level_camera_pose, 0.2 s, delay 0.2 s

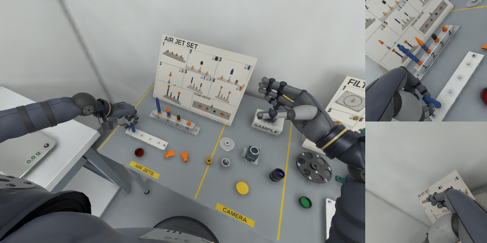R 186 277 268, -94 3 35, 35 6 94, 96, tips 15 -12 123, 21 106 124, 4 106 125, -13 107 122, -28 104 102. L -214 582 403, 0 100 0, -76 0 -65, 2, tips 15 -34 124, 16 -59 125, 7 -43 71, -10 -40 63, -21 -39 56. Base. Head 16 54. Camera 1502, 0 81 59, 100 0 0
R547569317406503535535506594096t500500500i500500500m500500500r500500500l500500500 L446646351500600500424500435002t500500500i500500500m500500500r500500500l500500500 B500500500 E500500

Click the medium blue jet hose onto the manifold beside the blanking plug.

L464639353500600500420500440000t501487496i502513495m500500495r500500496l500499497
